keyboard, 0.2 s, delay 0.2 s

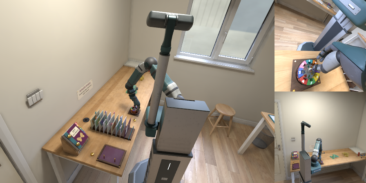R 74 893 1103, 4 99 15, 57 10 -82, 21, tips 15 28 125, 21 64 125, 4 64 126. Base. Camera 967, 5 53 84, 100 -9 0

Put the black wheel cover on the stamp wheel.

> a32 r14 w7 i8 e11 z6 thumb 0 1 0
